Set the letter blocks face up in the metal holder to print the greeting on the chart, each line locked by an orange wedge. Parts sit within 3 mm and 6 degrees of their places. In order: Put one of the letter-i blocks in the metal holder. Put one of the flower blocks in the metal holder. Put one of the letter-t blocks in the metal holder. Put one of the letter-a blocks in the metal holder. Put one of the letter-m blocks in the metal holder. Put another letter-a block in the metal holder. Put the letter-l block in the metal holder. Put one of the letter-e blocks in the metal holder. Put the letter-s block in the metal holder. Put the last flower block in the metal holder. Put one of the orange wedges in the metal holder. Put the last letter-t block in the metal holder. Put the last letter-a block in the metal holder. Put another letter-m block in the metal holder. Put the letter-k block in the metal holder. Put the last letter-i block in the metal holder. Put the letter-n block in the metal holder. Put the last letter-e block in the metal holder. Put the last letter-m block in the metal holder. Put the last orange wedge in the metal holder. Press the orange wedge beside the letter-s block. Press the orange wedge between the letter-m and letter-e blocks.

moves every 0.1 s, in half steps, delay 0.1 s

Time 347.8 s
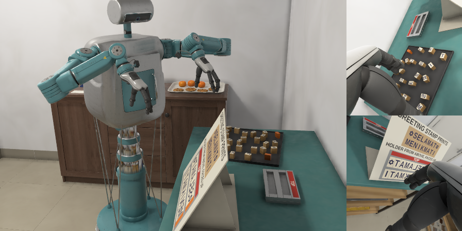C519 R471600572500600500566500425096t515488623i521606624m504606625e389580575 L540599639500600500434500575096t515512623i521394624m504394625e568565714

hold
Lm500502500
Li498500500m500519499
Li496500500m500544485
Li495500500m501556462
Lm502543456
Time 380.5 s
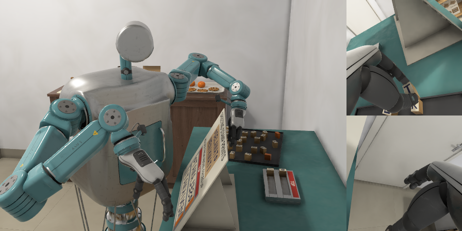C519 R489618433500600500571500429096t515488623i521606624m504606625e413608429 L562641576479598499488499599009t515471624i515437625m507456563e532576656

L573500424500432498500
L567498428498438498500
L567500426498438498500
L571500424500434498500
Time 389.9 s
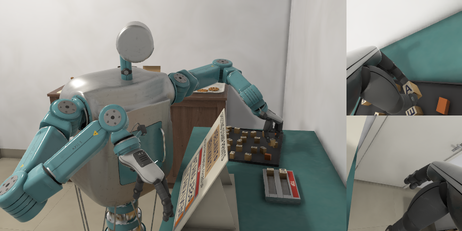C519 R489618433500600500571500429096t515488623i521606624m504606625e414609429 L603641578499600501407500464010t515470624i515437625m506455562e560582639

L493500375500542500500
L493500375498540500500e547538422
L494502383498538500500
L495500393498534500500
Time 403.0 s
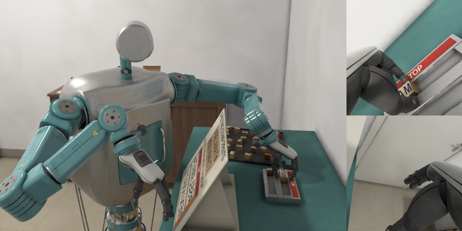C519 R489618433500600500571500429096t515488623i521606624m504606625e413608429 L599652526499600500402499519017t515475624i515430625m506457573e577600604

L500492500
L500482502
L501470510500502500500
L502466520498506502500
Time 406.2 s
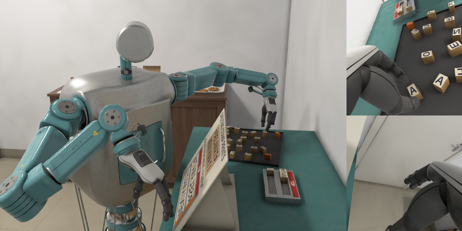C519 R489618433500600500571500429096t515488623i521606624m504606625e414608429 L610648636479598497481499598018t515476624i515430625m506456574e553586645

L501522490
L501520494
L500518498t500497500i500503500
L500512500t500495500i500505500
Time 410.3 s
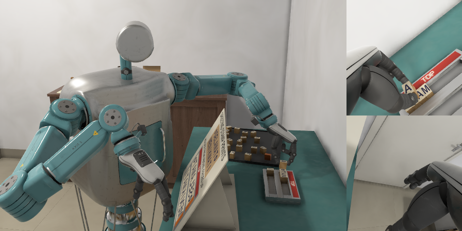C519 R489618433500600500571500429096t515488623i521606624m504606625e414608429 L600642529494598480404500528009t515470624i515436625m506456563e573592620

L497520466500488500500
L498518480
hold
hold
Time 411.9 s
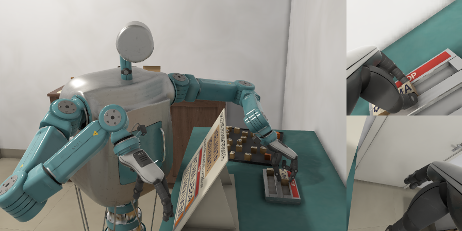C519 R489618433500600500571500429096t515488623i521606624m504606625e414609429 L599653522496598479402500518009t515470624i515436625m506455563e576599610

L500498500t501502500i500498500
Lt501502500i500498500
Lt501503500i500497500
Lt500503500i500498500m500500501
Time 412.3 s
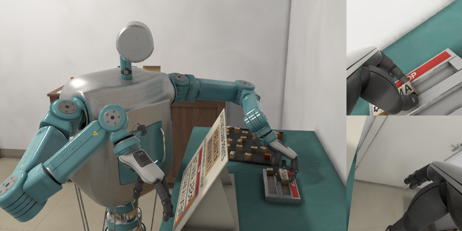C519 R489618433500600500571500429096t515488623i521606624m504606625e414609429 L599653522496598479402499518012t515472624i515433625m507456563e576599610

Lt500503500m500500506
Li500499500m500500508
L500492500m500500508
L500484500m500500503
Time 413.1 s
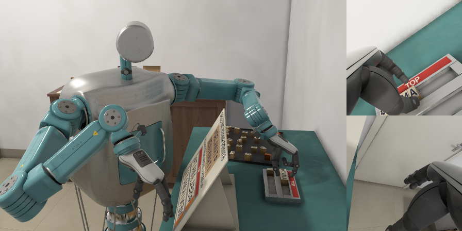C519 R489618433500600500571500429096t515488623i521606624m504606625e414608429 L599647522495598480402500522017t515476624i515430625m507457572e576597611

L494492520498538500500
L494498522500544500500
L492500525500552500500
L490502527500558502500
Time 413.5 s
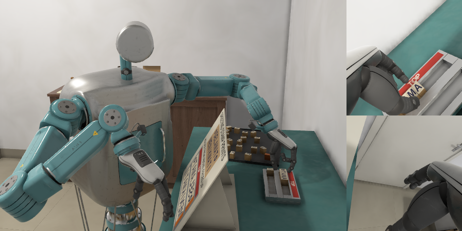C519 R489618433500600500571500429096t515488623i521606624m504606625e414609429 L597645526490598482412500547017t515476624i515430625m507457574e573593620

L489502531500564502500
L491500533500568500500
L491500535500570500500
L489500535500570500500
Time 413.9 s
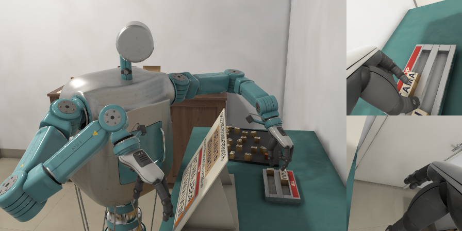C519 R489618433500600500571500429096t515488623i521606624m504606625e413609429 L595645532483598487437499578017t515476624i515430625m507457574e568590628

L487500533500572500500
L487498531500572500500
L485500531500572500500
L485500533500572500500
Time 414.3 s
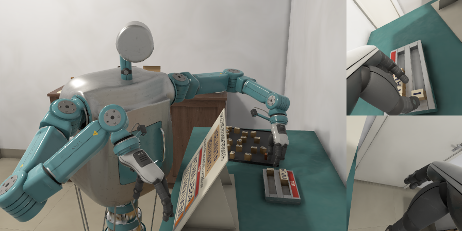C519 R489618433500600500571500429096t515488623i521606624m504606625e413609429 L592645541479598498490500599017t515476624i515430625m507457574e568590628

L485500533500572500500e517506471
L485500533502572500500e517504469
L485500533502572500500
L485502535502572500500
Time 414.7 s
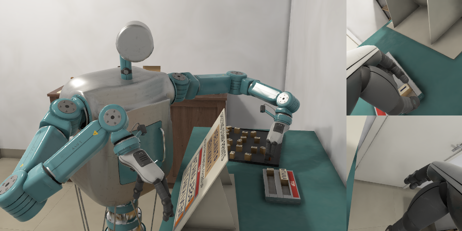C519 R489618433500600500571500429096t515488623i521606624m504606625e413608429 L589645548482598508541500591017t515476624i515430625m507457574e571591623

L487502535502572500500
L487500535502570500500
L485500535502570500500
L483502535502572500500
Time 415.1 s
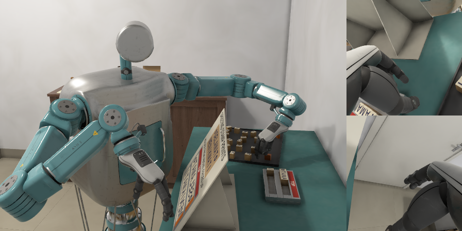C519 R489618433500600500571500429096t515488623i521606624m504606625e413608429 L586645556488598516581500559017t515476624i515430625m507457574e574593616

L485502535502572498500
L485500535502572498500e505496488
L485500535502570500500e505492490
L485500535502568500500
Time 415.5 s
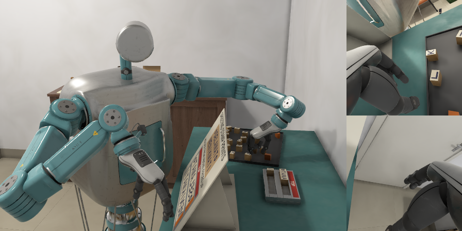C519 R489618433500600500571500429096t515488623i521606624m504606625e413608429 L583645563498598520600500510017t515476624i515430625m507457574e576594613

L487500531502562500500
L487500529502554500500e499484506
L490502523500546500500e499476508
L492504519500538500500e499480506
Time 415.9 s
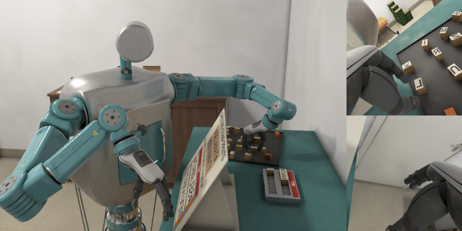C519 R489618433500600500571500429096t515488623i521606624m504606625e413608429 L581645570507598520593500464017t515476624i515430625m507457574e576592613

L495510516500526500500
L497516510500516500500
L498512504500508500500
hold
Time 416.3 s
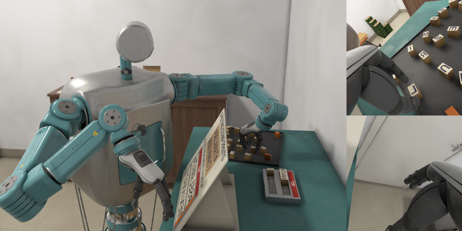C519 R489618433500600500571500429096t515488623i521606624m504606625e414609429 L580647573512598517584500445017t515476624i515430625m507457574e575590615

hold
hold
L496506504502500500500
L489514507502498500500
L489518507
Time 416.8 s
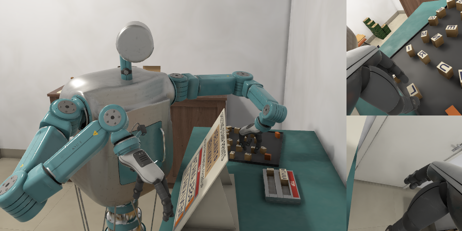C519 R489618433500600500571500429096t515488623i521606624m504606625e414608429 L579648574512598517583500444017t515476624i515430625m507457574e575590614

L493520505
L496520504
L498516502t500498500i500502500
L500510500t500496500i500505500
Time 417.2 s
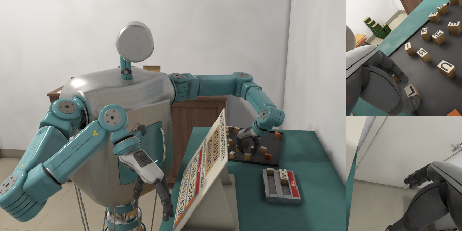C519 R489618433500600500571500429096t515488623i521606624m504606625e414609429 L577652575511598518583500445017t515476624i515430625m507457574e575591615

hold
Lt500497500i500505500
Lt500497500i500505500
Lt500500501i500503500
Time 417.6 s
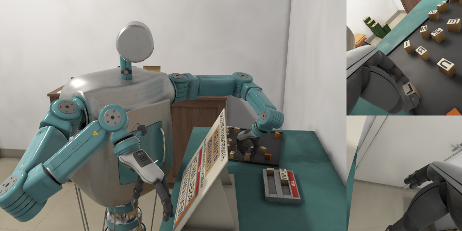C519 R489618433500600500571500429096t515488623i521606624m504606625e414609429 L577653575511598518583500445012t515472624i515435625m507457574e575592615

Lt500496499i501505498
Lt501490497i502510496m500500497
Lt501484495i502514495
Lm500500497
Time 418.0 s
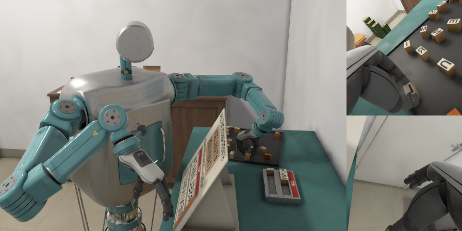C519 R489618433500600500571500429096t515488623i521606624m504606625e414609429 L577653575511598518583500445010t515472624i516437625m507457573e575592615

Lm500500497
Lm500500497
Lm500500497
Lm500500497
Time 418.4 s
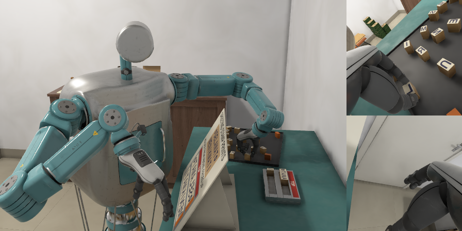C519 R489618433500600500571500429096t515488623i521606624m504606625e414609429 L577653575511598518583500445009t515471624i515437625m507457569e575592615

L500492500
L500482500m500500497
L500464500
L500452498500498500500
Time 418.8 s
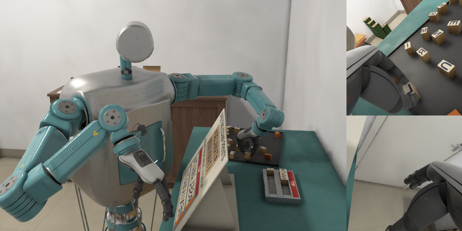C519 R489618433500600500571500429096t515488623i521606624m504606625e414609429 L577652575511598518583500445009t515471624i515437625m507457566e575591615

L503452492500488500500m500499498e502480496
L505462486500476500500e502480496
L508478481500468500500e505488488
L510492477502462502500
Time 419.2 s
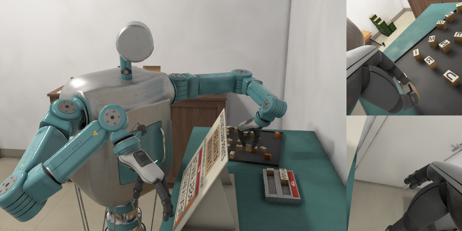C519 R489618433500600500571500429096t515488623i521606624m504606625e413608429 L578642573510598518588500452009t515471624i515437625m507456563e575588616

L512498473502454500500
L513500471500448500500
L513502467498440500500
L515502461500432500500
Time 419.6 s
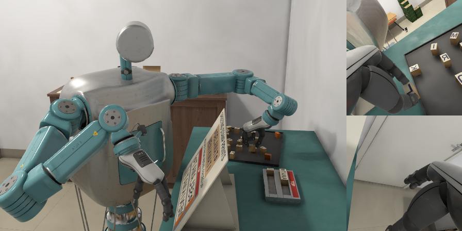C519 R489618433500600500571500429096t515488623i521606624m504606625e413608429 L580641568503598522599501484009t515471624i515437625m507456563e576588614

L516500459500430498500
L516500459500428498500
L517500461498428500500
L517500461498428500500
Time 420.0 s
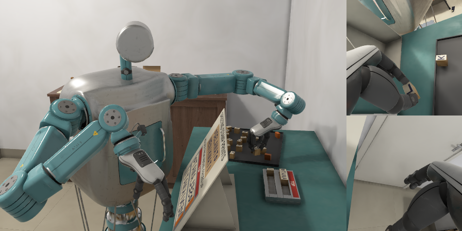C519 R489618433500600500571500429096t515488623i521606624m504606625e413608429 L583641559493597521594500534009t515471624i515437625m507456563e576588614

L517500461500428498500e488492527
L515500461500428498500
L515500461498428498500
L515502463498428500500
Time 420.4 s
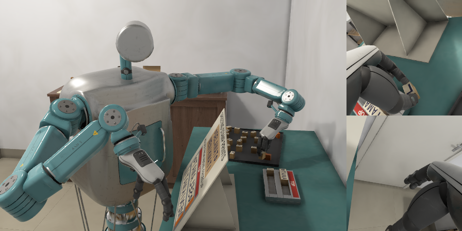C519 R489618433500600500571500429096t515488623i521606624m504606625e413608429 L586641551483598515563499578009t515471624i515437625m507456563e574587619

L515500463498428500500
L513500461500428498500
L513500461500428498500
L513502461498428498500
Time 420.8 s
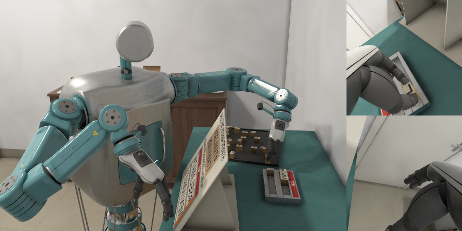C519 R489618433500600500571500429096t515488623i521606624m504606625e413608429 L589641542478598504514499599009t515471624i515437625m507456563e571587624

L513502463500428498500
L511502463500428498500
L511500461500428498500
L509500461498428498500
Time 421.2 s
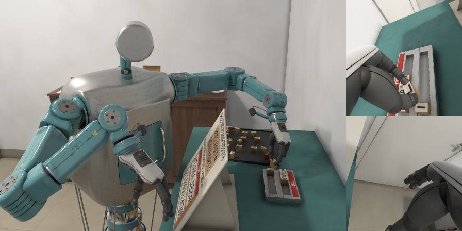C519 R489618433500600500571500429096t515488623i521606624m504606625e413608429 L593642534480598494462498592009t515471624i515437625m507456563e569587627

L512500459498428498500e519496470
L511500461500428498500
L511498463500434498500
L511498467498442498500
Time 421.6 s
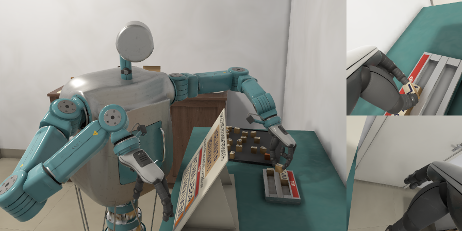C519 R489618433500600500571500429096t515488623i521606624m504606625e413608429 L595642525487598485420499561009t515471624i515437625m507456563e573587620

L508500473498450500500
L506504478500460500500
L503514484500472500500
L501520490500482500500
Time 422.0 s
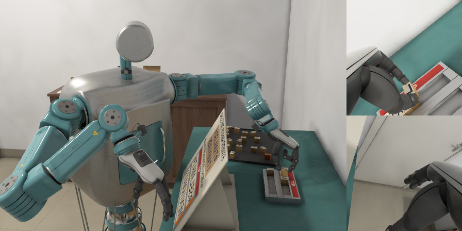C519 R489618433500600500571500429096t515488623i521606624m504606625e413608429 L598642519494598480404499527009t515471624i515437625m507456563e578588609

L500514496500490498500
hold
hold
L502508498502498502500
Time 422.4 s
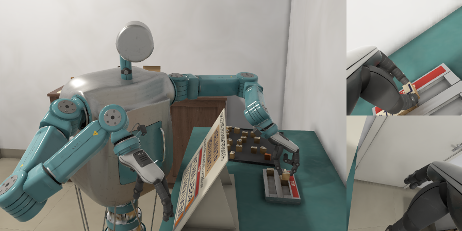C519 R489618433500600500571500429096t515488623i521606624m504606625e413608429 L598644517496598479402500519009t515471624i515437625m507456563e579589605

L502516498502498504500
L502520500
L500522502
L500522502
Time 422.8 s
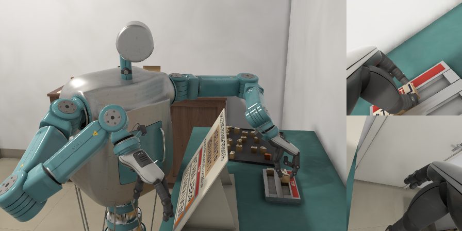C519 R489618433500600500571500429096t515488623i521606624m504606625e413608429 L598647517495598480402498518009t515471624i515437625m507456563e579590604

L500522502e500500498
L502518502
L502514502t501489497i501510497
Lt500496499i500503499
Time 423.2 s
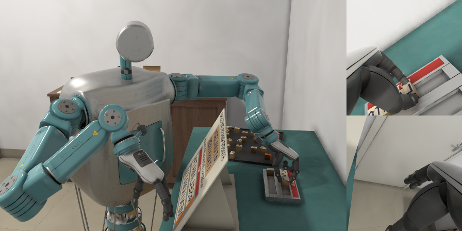C519 R489618433500600500571500429096t515488623i521606624m504606625e413608429 L598651517495598480402498518009t515471624i515437625m507456563e579591604

Lt500501500i500499500
L500498500t500501500i500499500
Lt500502500i500498500
Lt500502500i500498500
